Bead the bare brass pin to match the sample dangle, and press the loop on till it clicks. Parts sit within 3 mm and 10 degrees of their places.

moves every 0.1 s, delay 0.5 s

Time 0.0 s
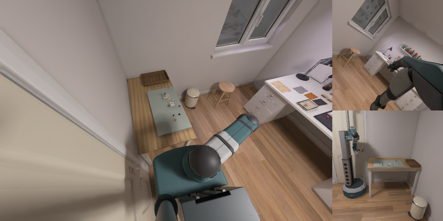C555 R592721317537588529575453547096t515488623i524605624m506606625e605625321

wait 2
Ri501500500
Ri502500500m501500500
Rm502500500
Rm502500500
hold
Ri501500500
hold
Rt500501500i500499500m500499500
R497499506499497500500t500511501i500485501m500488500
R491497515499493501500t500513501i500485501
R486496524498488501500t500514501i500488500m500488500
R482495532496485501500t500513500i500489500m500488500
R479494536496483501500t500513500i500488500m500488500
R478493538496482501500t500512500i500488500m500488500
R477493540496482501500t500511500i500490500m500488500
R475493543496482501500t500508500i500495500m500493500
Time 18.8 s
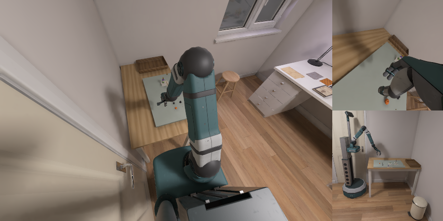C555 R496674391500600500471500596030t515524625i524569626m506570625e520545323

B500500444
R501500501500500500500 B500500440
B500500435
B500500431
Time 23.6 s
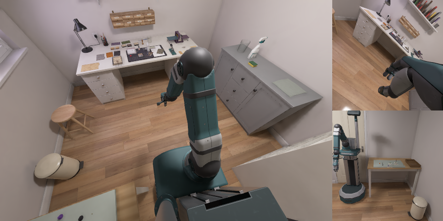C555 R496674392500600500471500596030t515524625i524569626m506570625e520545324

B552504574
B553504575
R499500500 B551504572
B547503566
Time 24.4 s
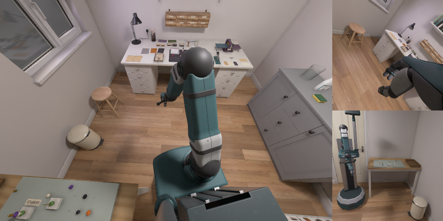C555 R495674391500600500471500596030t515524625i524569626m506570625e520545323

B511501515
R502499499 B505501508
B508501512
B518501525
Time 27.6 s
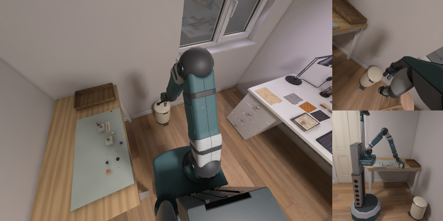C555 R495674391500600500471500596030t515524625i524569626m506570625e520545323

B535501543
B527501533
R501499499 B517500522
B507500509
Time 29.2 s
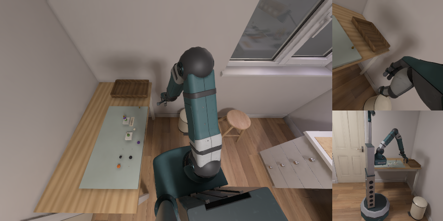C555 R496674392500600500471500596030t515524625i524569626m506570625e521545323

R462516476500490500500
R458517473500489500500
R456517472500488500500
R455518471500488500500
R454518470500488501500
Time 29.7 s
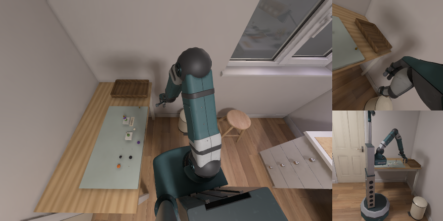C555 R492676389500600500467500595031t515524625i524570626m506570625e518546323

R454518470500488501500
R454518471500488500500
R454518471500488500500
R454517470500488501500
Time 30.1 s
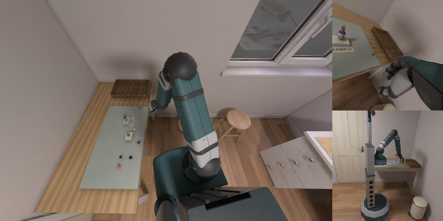C555 R475683378500600500452500588032t515524625i524570626m506570625e509550324

R457517471500489501500
R461516474500491500500
R471514481500493500500
R482513488500496501500
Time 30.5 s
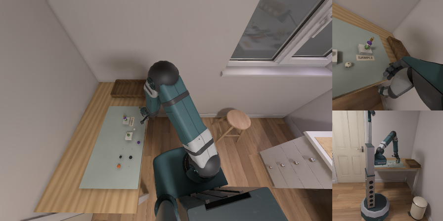C555 R454692365500600500435500576032t515524625i524570626m506570625e493557322

R492508493
hold
R499500499500500500500
hold
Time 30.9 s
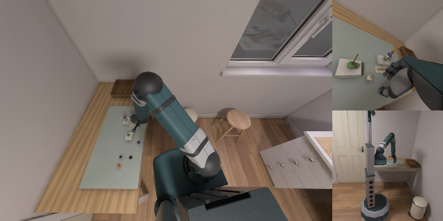C555 R438698355500600500425500566032t515524625i524570626m506570625e484563319

R500500500
hold
hold
hold
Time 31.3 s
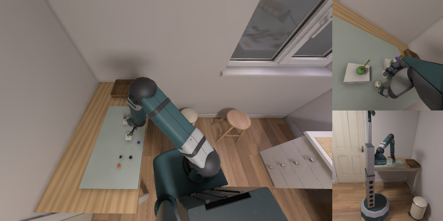C555 R434702351500600500423500564032t515524625i524570626m506570625e480566318

R499510498
R499519497500499500500
R499519498
R499514500
R500508500
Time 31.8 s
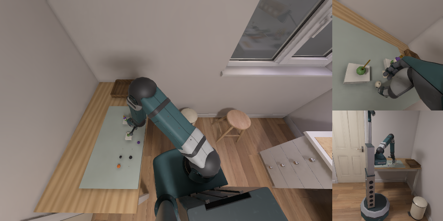C555 R434702351500600500423500563032t515524625i524570626m506570625e480566318

hold
hold
hold
Rt500506500i500494500m501495500
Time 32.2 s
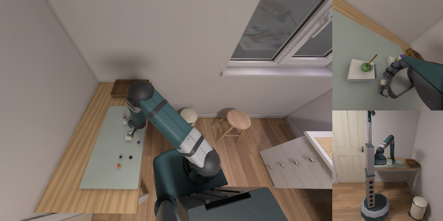C555 R433709350500600500422500563032t515524625i524570626m506570625e478571319

hold
Rt500506500i500494500m500495500
Rt500505500i500493500m500494500
Rt500505500i500494500m500495500
Rt500505500i500493500m500494500
Rt500501500i500498500m500494500
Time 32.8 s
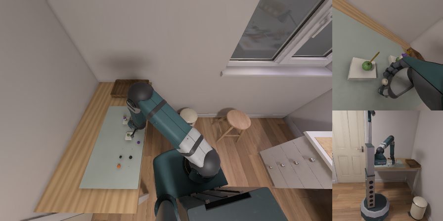C555 R433710351500600500422500563029t515525625i524569626m506569625e477573320

Rt500503499i499497499m500499499
Rt501508497i499496498m500498498
Rt501513496i499494498m500497498
R500495500
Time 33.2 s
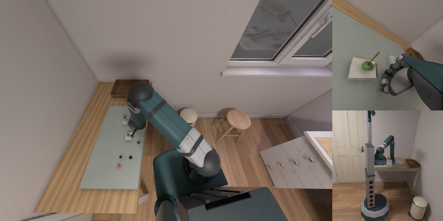C555 R433710351500600500422500563014t515532625i524560626m507561626e477573320

R500487499
R498476497500499500500m499495498
R496466493500498500500
R494459488500497500500i498493498
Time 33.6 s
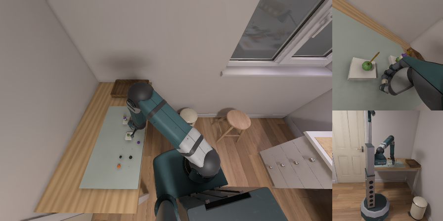C555 R433710351500600500422500563012t515532625i524559626m507559625e477573320

R492455485500496500500
R489460481500495500500
R486469476499494500500
R486483476499494499500
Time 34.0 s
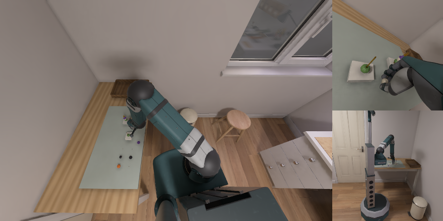C555 R432703350500600500422500562010t515534624i525558626m506559625e480565316

R488497480499495500500
R492503487500497500500
hold
R499501498
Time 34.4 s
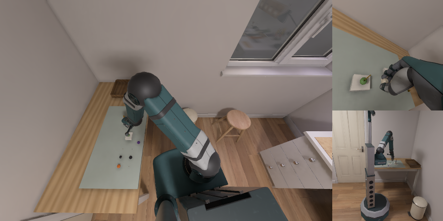C555 R428685342499600501418499557010t515534624i524558626m506559625e486552306

hold
hold
R500500500500500500500
hold
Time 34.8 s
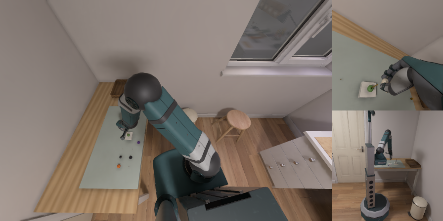C555 R425683336500600500414500552010t515534624i524558626m506559625e485551304

hold
R500506500
R501511499
R500512500
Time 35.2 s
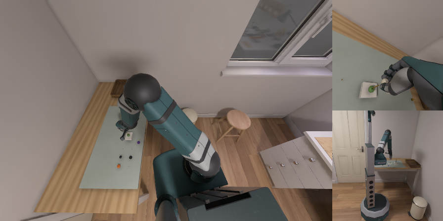C555 R424683335500600500414500552010t515534624i524558626m506559625e484552304

R500510500
R501509500
R501508500
R500511500
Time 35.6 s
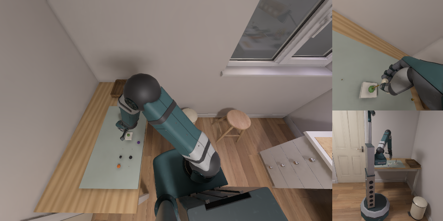C555 R424685335500600500414500552010t515534624i524558626m506559625e483553304

R500515500
R500518500
R500518500
R501515500
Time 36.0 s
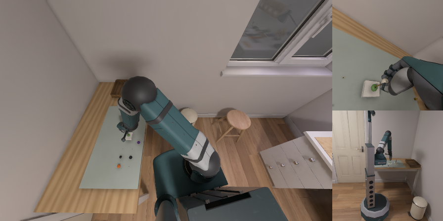C555 R425689335500600500414500552010t515534624i524558626m506559625e481556305

R500510500
R500505500
hold
Rt499510497
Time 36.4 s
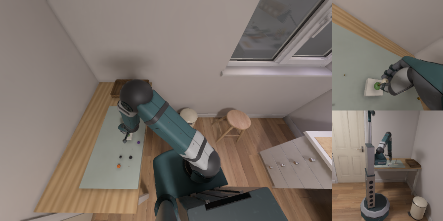C555 R425695335500600500414500552010t515534624i524558626m506559625e478560307

hold
Rt500508498i499495498m500496498
Rt501503499i500498499m500499499
Rt501499500i500501500m500501500
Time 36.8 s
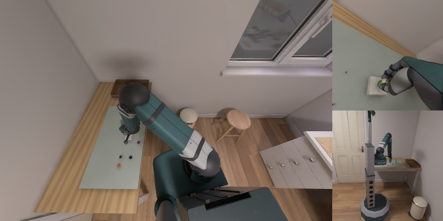C555 R425700335500600500414500552010t515534624i524558626m506559625e476564309

Rt501497500i500504500m500503500
Rt500495500i500505500m500505500
Rt500493500i500510500m500508500
Rt500496500i499506500m500505500
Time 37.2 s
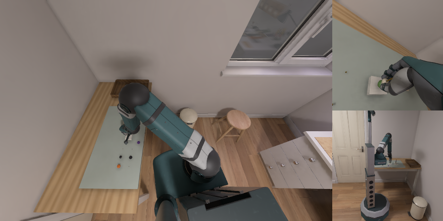C555 R425700335500600500414500552010t514534624i524558626m506559625e476564309

Rm500502500
hold
Ri500499500
hold
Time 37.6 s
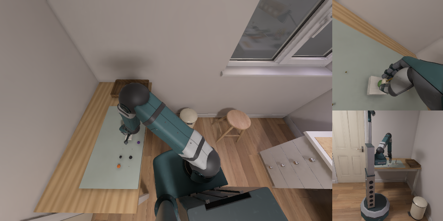C555 R425700335500600500414500552019t515529624i525563626m506564625e476564309

hold
R500490500t500497500i500503500m500503500
R500479500
R502467499
R505462497
R518471489
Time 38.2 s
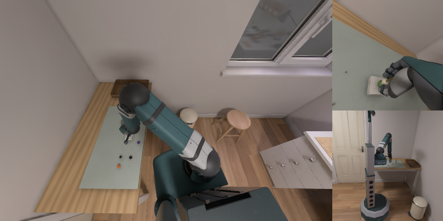C555 R425700335500600500414500552026t515526624i524567626m506567625e476564309

R531487481
R534509480
R530527482
R524535485
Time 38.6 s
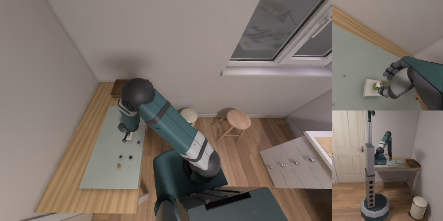C555 R425689335500600500414500552032t515523624i524570626m506570625e480557306

R519534488
R513527492
R507519496
R503510498
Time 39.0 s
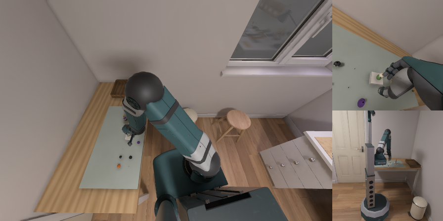C555 R439689327500600500414499552032t515523624i524570626m506570625e484552304

hold
hold
hold
hold
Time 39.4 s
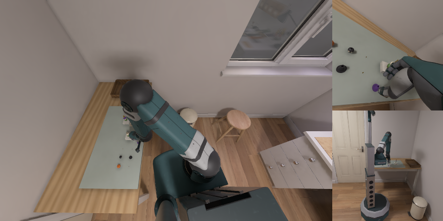C555 R444700323500600500414500552032t515523624i524570626m506570625e478559307

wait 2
R500510501t501504499i500497499m500499499
R500519502t501508499i500495499m500497499
R500519502t500503500i500498500m500499500
R501514501t500504500i500498500m500498500
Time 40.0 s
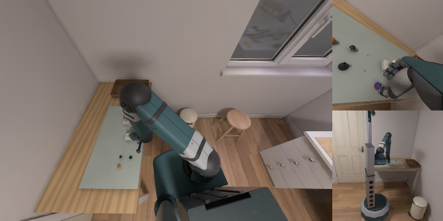C555 R445702323500600500414500552032t515523624i524570626m506570625e477562308

R501507499t500497501i500502501m500500501
Ri500502500
R500500500
hold
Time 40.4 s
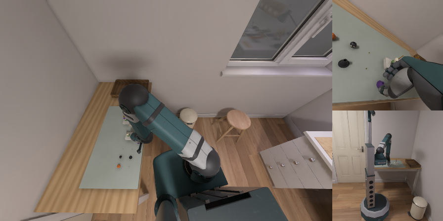C555 R445708323500600500414500552024t515529624i524566625m506568625e474567310

Rt500506500i500495500m500495500
Ri500495500
Rt500506500i500495500m500495500
Rt500505500i500495500m500495500
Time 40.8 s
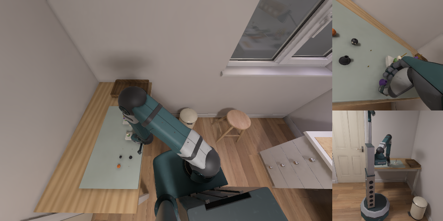C555 R445710323500600500414500552027t515527625i524568626m506568625e473569311

Rt500505500i500495500m500495500
Rt500505500i500495500m500494500
Rt500505500i500494500m500494500
Rt500505500i500494500m500494500
Rt500502499i500497499m500499499
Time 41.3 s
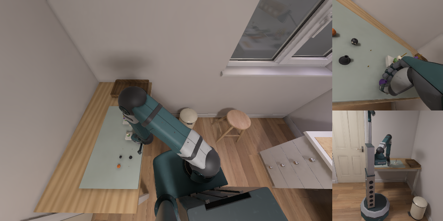C555 R445710323500600500414500552017t515532625i524563625m506563626e473569311

Rt500506498m500498498
Rt500511496i499497498m500496497
Rt501513495i499496498m500494497
R500498500t501512496
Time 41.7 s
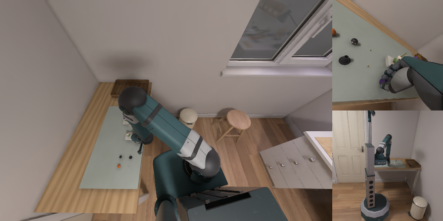C555 R445710323500600500414500552005t516537625i524557626m506557626e473569311

R500491501t501510496
R499481501i498495498
R496468502t500509497
R491458505
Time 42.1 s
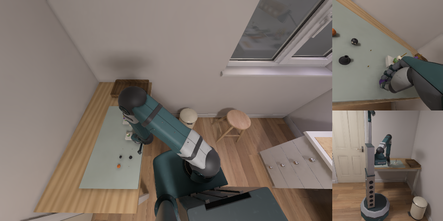C555 R445710323500600500414500552004t515537625i524556625m506557626e473569311

R482457510t500506498i499496499m500495498
R472462515t500507498
R465472519
R464481520
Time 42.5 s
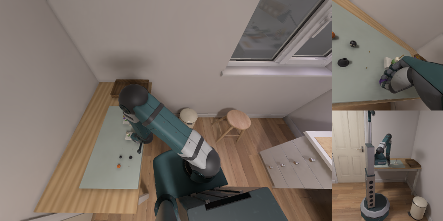C555 R445704323500600500414500552003t516539624i524557625m506557626e477561308

R471490516
R481496511
R491499506
R497500502
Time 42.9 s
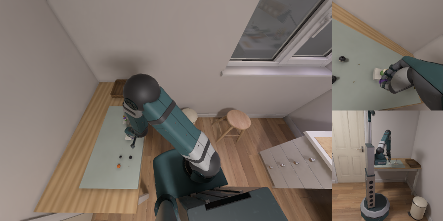C555 R435687328500600500414500552004t516538624i524557625m506557626e485550303

hold
hold
hold
hold
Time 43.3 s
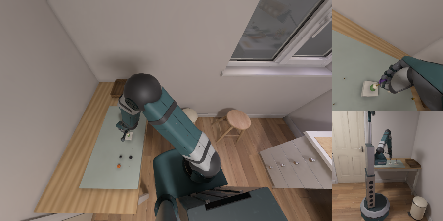C555 R425683334500600500414500551004t516538624i524556625m507556626e485551303

hold
R502506501
R504511502
R503512502
R502510501
R501508500
